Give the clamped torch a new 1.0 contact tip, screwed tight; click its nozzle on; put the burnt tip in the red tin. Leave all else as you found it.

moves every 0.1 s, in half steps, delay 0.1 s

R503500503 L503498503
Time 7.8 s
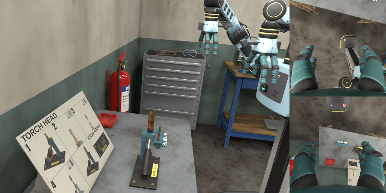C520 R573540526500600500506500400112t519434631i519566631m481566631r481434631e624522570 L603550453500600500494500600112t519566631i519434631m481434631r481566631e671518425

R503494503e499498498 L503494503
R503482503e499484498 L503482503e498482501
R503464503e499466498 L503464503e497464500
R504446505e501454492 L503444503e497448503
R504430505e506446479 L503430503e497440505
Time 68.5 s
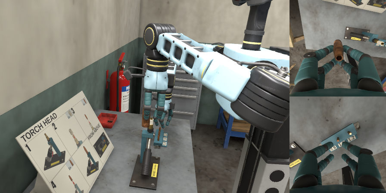C520 R529631510499600501560500580020t518482631i519518631m481518631r481482631e550549578 L508572407499600500502500600016t519517630i519485630m481495630r481505630e555536348

Li503541470
Li503541470
Li503541470
Li503541470
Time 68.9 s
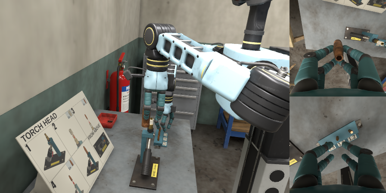C520 R530634509500600500559500581020t518482631i519518631m481518631r481482631e550550577 L508572407499600500502500600016t519517630i519485630m481495630r481505630e555536348

Li503541470
Li503541470
R500500503 Li503541470
Li503541470
Li503541470
Li503541470
Li503541470
Li503541470
Li503541470
Li503541470
Li503541470
Li503541470
Li503541470
Li503541470
R502510499t500502500i500498500m500496499r500502500 Li503541470
R502532499t500506498i500492498m500491497r500508498 Li503541470
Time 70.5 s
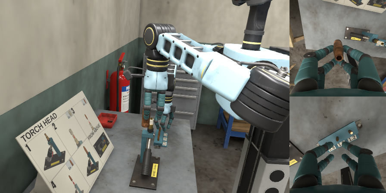C520 R530634510500600500559500581020t518482631i519518631m481518631r481482631e550550577 L508572407499600500502500600016t519517630i519485630m481495630r481505630e555536348

R502552499t500505500i500496500m500495500r500504500 Li503541470
R502560499t500505500i500497500m500496500r500504500 Li503541470
R501552502i500498501m500498501r500502501 Li503541470
R503534500t500504501i500497501m500497501r500503501 Li503541470
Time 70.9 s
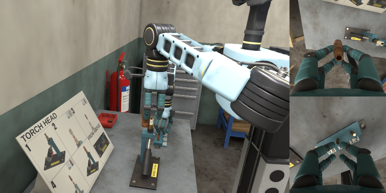C520 R529640509500600500559500581010t518487631i519513630m481512630r481487630e548553576 L508572407499600500502500600016t519517630i519485630m481495630r481505630e555536348

Rt500503500r500503500 Li503541470
Rt501509496i500487494m500487494r500513494 Li503541470
Rt501518489i500473484m500474484r500525484 Li503541470
Ri500472483m500475484r500525485 Li503541470
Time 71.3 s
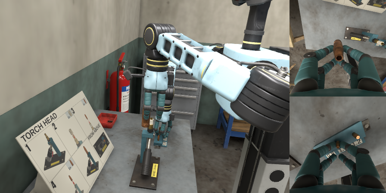C520 R530645509500600500559500581005t518490631i519511631m481506629r481493629e548555575 L508572407499600500502500600016t519517630i519485630m481495630r481505630e555536348

Rt500517492i500475486m500480488r500520489 Li503541470
Rt499518491i500472484m500478486r500522487 Li503541470
Rt499519490i500470481m500475484r500524485 Li503541470
Rt500519490i500471482m500476484 Li503541470
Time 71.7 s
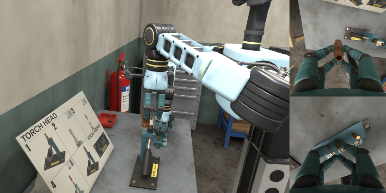C520 R530645509500600500559500581003t518491630i519511630m481505629r481495628e548555575 L508572407499600500502500600016t519517630i519485630m481495630r481505630e555536348

R501496502t500518491i500472483m500477485r500523486 Li503541470
R501484502 Li503541470
R503468500m500478486r500522487 Li503541470
R502440499 Li503541470
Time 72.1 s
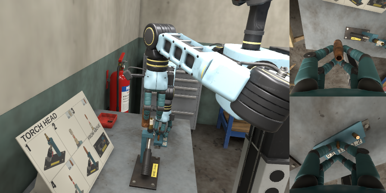C520 R529644509500600500559500581003t518491630i519511630m481505629r481495628e548554576 L508572407499600500502500600016t519517630i519485630m481495630r481505630e555536348

R502414496 Li503541470
R498386486500498500500t500517491i500473484r500521487e505450509 Li503541470
R493364471e495438497 Li503541470
R487356445500494500500 Li503541470
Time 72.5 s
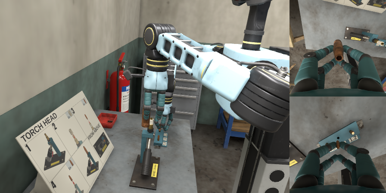C520 R529630508500600500559501581003t518491630i519511630m481505629r481495628e549547577 L508572407499600500502500600016t519517630i519485630m481495630r481505630e555536348

R480356422502492499500 Li503541470
R477362403502488499500 Li503541470
R473366393502488499500 Li503541470
R471372385500488500500e433436402 Li503541470
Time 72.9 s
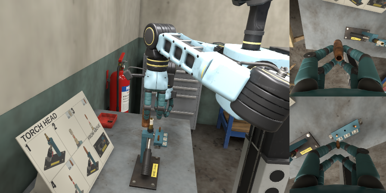C520 R526610499499600500556500583003t518491630i519511630m481505629r481495628e544540572 L508572407499600500502500600016t519517630i519485630m481495630r481505630e554536348

R470378377499488498500e438438389 Li503541470
R468398366499488498500e440448377 Li503541470
R466420357499488498500e445462364 Li503541470
R467452362497490500500e454478365 Li503541470
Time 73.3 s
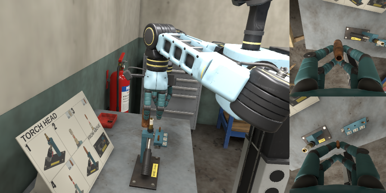C520 R520589477500600501550499587003t518491630i519511630m481505629r481495628e531529550 L508572407499600500502500600016t519517630i519485630m481495630r481505630e554536348

R469480376498490501500 Li503541470
R479510409 Li503541470
R488530444 Li503541470
R496530474 Li503541470
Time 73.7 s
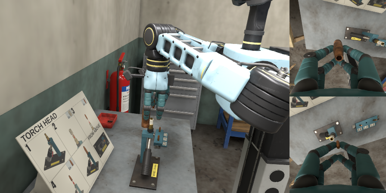C520 R516586459500600501546499589003t518491630i519511630m481505629r481495628e527528533 L508572406499600500502500600016t519517630i519485630m481495630r481505630e555536348

R498520491 Li503541470
Rt500517492i501472483 Li503541470
Li503541470
Li503541470
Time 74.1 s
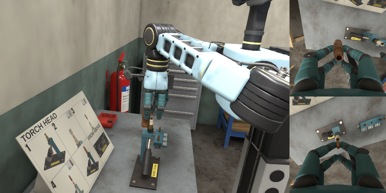C520 R515590456500600500546500589003t518491630i519511630m481505629r481495628e526530532 L508572407499600500502500600016t519517630i519485630m481495630r481505630e554536348

Li503541470
Rt500516492i501473484m500479487r500521488 Li503541470
Li503541470
Li503541470
Li503541470
Li503541470
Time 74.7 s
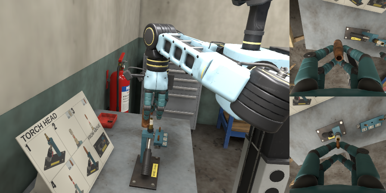C520 R515590456499600500546500589004t518491630i519511630m481505629r481495629e526530532 L508572407499600500502500600016t519517630i519485630m481495630r481505630e555536348

R503502503t500516493i501474484m500480488r500520488 Li503541470
R504508505 Li503541470
R504514505 Li503541470
R504518505t500515493i501475485r500519489 Lt499471483i503541470
R503516503i501476486m500481489r500518489 Li503541470
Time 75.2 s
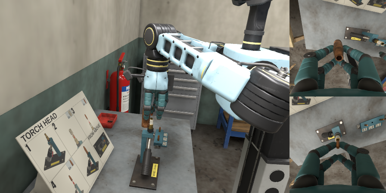C520 R515591457499600500546500589004t518491630i519510630m481505629r481495629e526530532 L508572407499600500502500600016t519517630i519485630m481495630r481505630e555536348

R503514503t500514493i501477487m500482490r500517490 Li503541470
R501512502i501477487 Lt501471484i503542469
R501512502t500514494i501477487m500483490r500517491 Lt501472484i503542469
R501510502i501477487 Li503542469
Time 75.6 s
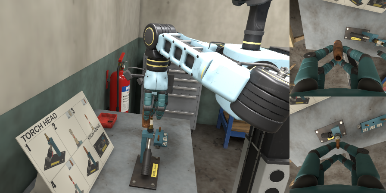C520 R515594457499600500546500589004t518491630i519510630m481505629r481495629e526531532 L508572407499600500502500600016t518516629i519484630m481495630r481505630e555536348

R503506503i501477488 Li503542469
Li503542469
Rt500513494i501478488m500484491r500516491 Li503542469
Ri501479489r500515492 Li503542469
Ri501479489 Li503542469
Ri501479489 Li503542469
Ri501479489 Li503542469
R503500503499504498500i501479489 Li503542469
R500500497499536498500e500494494 Li503542469
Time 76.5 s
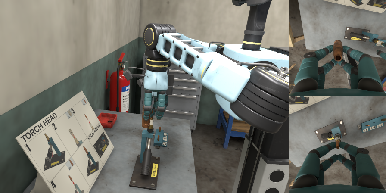C520 R515595457499600500545500589004t518490631i519510630m481505629r481494629e526532532 L508572407499600500502500600016t518517629i519484630m481495630r481505630e555536348

R495500491499578498500 Li503542469
R489500488500614500500 Li503542469
R485500489500632500500e501486480 Li503542469
R482500492500640500500e502484485 Li502542469
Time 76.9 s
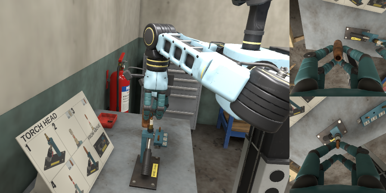C520 R514595455500600500577500564004t518490631i519510630m481505629r481494629e526531530 L508572407499600500502500600016t518517629i519484630m481495630r481505630e555536348

R480500496500642500500e504482486 Li502542469
R480500501500642500500e503486492 Li502542469
R480500504500642500500e503486495 Li502542469
R481500509500642500500e503488497 Li502542469
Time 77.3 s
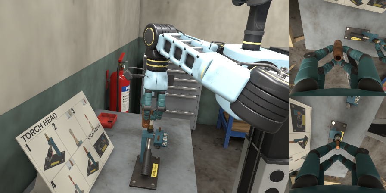C520 R511595454500600500600500502004t518490631i519510630m481505629r481494629e526528528 L508572407499600500502500600016t518517629i519484630m481495630r481505630e555536348

R484500512498642501500e504484502 Lt501472485i502542469
R485500516498642501500e505484503 Li502542469
R489500520500642500500e507482508 Li502542469
R493500522500642500500e508480509 Li502542469
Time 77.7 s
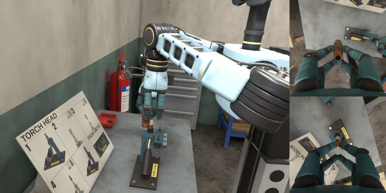C520 R508595455500600500573500431004t518490631i519510630m481505629r481494629e527526528 L508572407499600500502500600016t518517629i519484630m481495630r481505630e555536348

R496500522500642500500e509478511 Li502542469
R500500524500642500500e511476512 Li502542469
R505500524500642500500e512474511 Li502542469
R508500525500642500500e512472511 Li502542469
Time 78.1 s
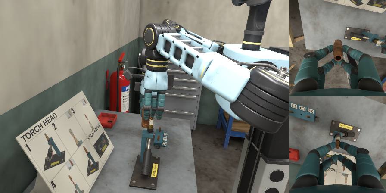C520 R506595459500600500503500400004t518490631i519510630m481505629r481494629e529522530 L508572407499600500502500600016t519517629i519484630m481495630r481505630e555536348

R511500522500642500500e514470509 Li502542469
R517500520500642500500e514470504 Li502542469
R520500517500642500500e517468501 Li502542469
R522500513500642500500e519466497 Li502542469
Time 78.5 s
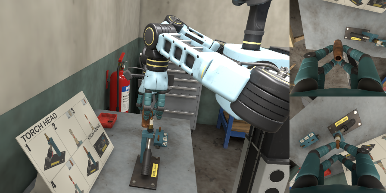C520 R508595462500600500432500426004t518490631i519510630m481505629r481494629e531517532 L508572407499600500502500600016t519517629i519484630m481495630r481505630e555536348

R524500509500642500500e519464491 Lt499472485i502542469
R525500505500642500500e519462486 Li502542469
R524500500500644500500e520462480 Li502542469
R524500497500644500500e522462473 Li502542469
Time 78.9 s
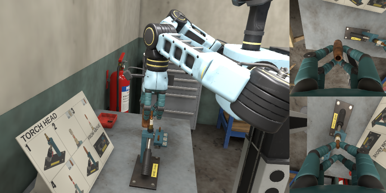C520 R511595463500600500400500495004t518490631i519510630m481505629r481494629e534511531 L508572407499600500502500600016t518517629i519484630m481495630r481505630e555536348

R523500493500642500500e524462466 Lt501472485i502542469
R521500487500642500500e524462461 Li502542469
R517500486500638500500e526464456 Li502542469
R512500489500608500500e519474464 Li502542469
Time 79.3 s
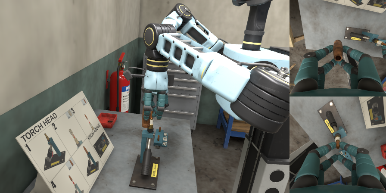C520 R514595462500600500432500574004t518490631i519510630m481505629r481494629e539503525 L508572407499600500502500600016t518517629i519484630m481495630r481505630e555536348

R508500493e512486477 Li502542469
R504500499500528500500 Li502542469
Li502542469
Li502542469
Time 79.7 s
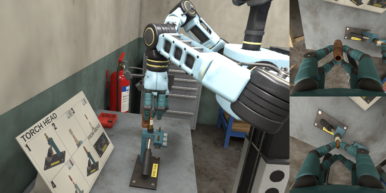C520 R515595460500600500464500593004t518490631i519510630m481505629r481494629e541501522 L508572407499600500502500600016t518517629i519484630m481495630r481505630e554536348

Li502542469
R503500503500502500500t500508497i500487494m500490495r500509495 Li502542469
R503498503500504500500t500501499i500498499m500498499r500502499 Li502542468
R501496504500488500500t500498500i500502500m500502500r500498500 Li502542468
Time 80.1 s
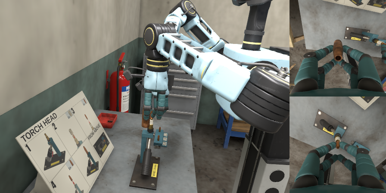C520 R515595460500600500465500594004t518490631i519511630m481505629r481494629e541501522 L508572407499600500502500600016t518517629i519484630m481495630r481505630e554536348

R499496511500440500500t500496500i500504500m500504500r500497500 Li502542468
R493496517500394500500t500493500i500508500m500509500r500492500e476530537 Li502542468
R487498519500362500500t500493500i500509500m500509501r500491501e472540543 Li502542468
R482498519500350500500i500505500m500509501r500491501e470544539 Li502542468
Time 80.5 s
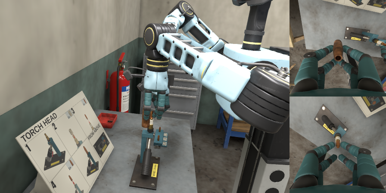C520 R514594462500600500429500570018t518483631i519517630m481513629r481488629e538505526 L508572407499600500502500600016t518517629i519484630m481495630r481505630e554536348

R479500513500348500500t501498500m500506501r500494501e471548533 Li502542468
R478500508500346500500m500504501r500496501e473546526 Li502542468
R479500503500346500500r500498501e475546520 Li502542468
R479500500500348500500i500499501e476544513 Li502542468
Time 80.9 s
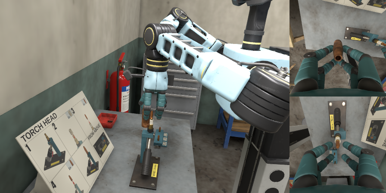C520 R511594463500600500400500505023t519481631i519520631m481518630r481482630e535510530 L508572407499600500502500600016t518517629i519484630m481495630r481505630e555536348

R479500494500348500500e478544506 Li502542468
R482500489498348501500e479542500 Li502542468
R486500483498346501500e481540493 Li502542468
R489500481498346501500e483536493 Li502542468
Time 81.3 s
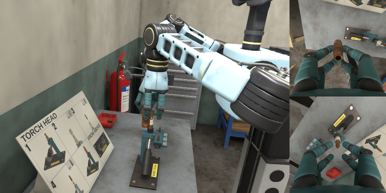C520 R508594462500600500430500429022t519481631i519519631m481519631r481481631e531517532 L508572407499600500502500600016t518517629i519484630m481495630r481505630e555536348

R493500480500346500500e484536488 Li502542468
R499498477500348500500e485534486 Li502542468
R504500478500348500500e487530485 Li502542468
R510500478498348501500e489526488 Li502542468
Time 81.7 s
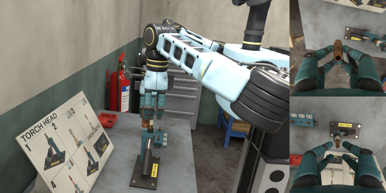C520 R506594458501600500516500401022t519481631i519519631m481519631r481481631e528523530 L508572407499600500502500600016t518517629i519484630m481495630r481505630e555536348

R513500481498348501500e491524489 Li502542468
R518498484498348501500e492524491 Li502542468
R521498487498346501500e493522495 Li502542468
R525500492500346500500e495520497 Li502542468
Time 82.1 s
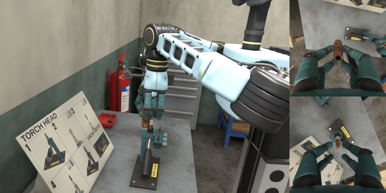C520 R508594455500600500578500437022t519481631i519519631m481519631r481481631e527526529 L508572407499600500502500600016t518517629i519484630m481495630r481505630e555536348

R526500496500346500500e494520500 Li502542468
R527500500498348501500t500504500i500494499m500496500r500504500e495518504 Li502542468
R527500506498348501500e496518511 Li502542468
R525498510498348501500t500504500m500496500r500504500e498516515 Li502542468
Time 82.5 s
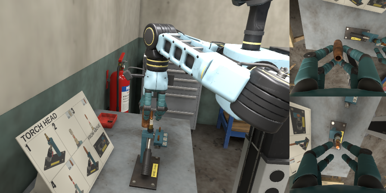C520 R512595454500600500596500526016t519484631i519515631m481516631r481483631e526530529 L508572407499600500502500600016t518517629i519484630m481495630r481505630e555536348

R524498516500346500500t500504500i500495500m500496500r500504500e499514520 Li502542468
R520500517500364500500t500504500i500496500m500496500r500504500 Li502542468
R512500514500408500500t500504500i500496500m500496500r500504500 Li502542468
R505500506500468500500t500502500i500499500m500498500r500502500 Li502542467
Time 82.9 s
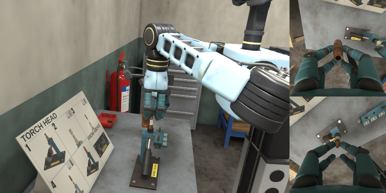C520 R515595456500600500553500585008t519487631i519511631m481512631r481488631e526532532 L508572407499600500502500600016t518517629i519484630m481495630r481505630e555536348

R497500497500542500500t500509496i500486493m500486494r500514494 Li502542467
R491500489500598500500t500520489i500470481m500472482r500528482e500492484 Li502542467
R485500489500634500500t500525485i500463473m500466475r500534475e501486480 Li502542467
R481498490500648500500t500523486i500465475m500472479r500528479e503482482 Li502542467
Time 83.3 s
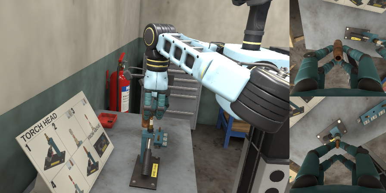C520 R514595455501600500572500569004t519490630i519510630m481505628r481495628e526532531 L508572407499600500502500600016t518517629i519485630m481495630r481505630e555536348

R479498494500652500500t500523486i500464474m500471479r500529479e502484485 Li502542467
R479498500500654500500t500524486i500463473m500470478r500530478e502484487 Li502542467
R478498506501654502500i500462472m500470477r500530477e503484492 Li502542467
R479498510501654502500e505484496 Li502542467
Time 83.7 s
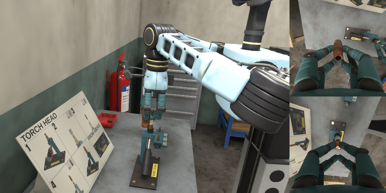C520 R510595454501600500599499483003t519490629i519509630m481505628r481495628e526528528 L508572407499600500502500600016t518517629i519485630m481495630r481505630e554536348

R481498514501652502500e506482500 Li502542467
R485498519500652500500e507480505 Li502542467
R488498523500652500500e508478509 Li502542467
R493498525500654500500e508478509 Li502542467
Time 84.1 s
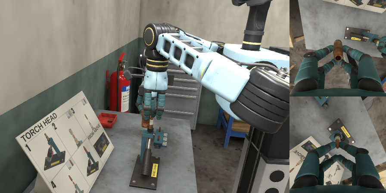C520 R507595456500600500562500421003t519490629i519509630m481505628r481495628e527526529 L508572407499600500502500600016t518517629i519485630m481495630r481505630e555536348

R497498527500654500500e509476511 Li502542467
R502498527500654500500e511474512 Li502542467
R508498527500652500500e513470512 Li502542467
R514498525500652500500e514470509 Li502542467
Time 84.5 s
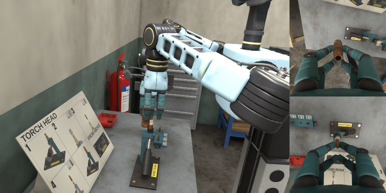C520 R506595460500600500473500404003t519490629i519509630m481505628r481495628e529521531 L508572407499600500502500600016t518517629i519485630m481495630r481505630e555536348

R518498521500652500500e515468508 Li501542467
R521498518500654500500e517466504 Li501542467
R526498515502654499500e519464497 Li501542467
R526498509500654497500e519462491 Li501542467
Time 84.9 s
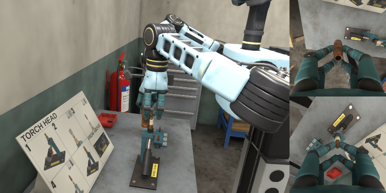C520 R508595463499600500415499447003t519490630i519509630m481505628r481495628e531517532 L508572407499600500502500600016t518517629i519485630m481495630r481505630e555536348

R528498505499652498500e519462486 Li501542467
R528498499500652500500e521460482 Li501542467
R527498495500652500500e523458472 Li501542467
R525498489500654500500e524458463 Li501542467
